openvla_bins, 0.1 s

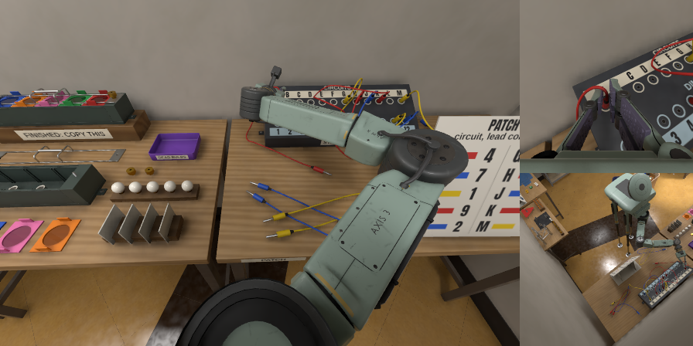R 66 -284 703, 33 -45 83, 89 44 -12, 9. Base. Head -2 47. Camera 1312, 0 -68 -73

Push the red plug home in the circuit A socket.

129 128 127 128 128 128 60 128 128 128 128 128
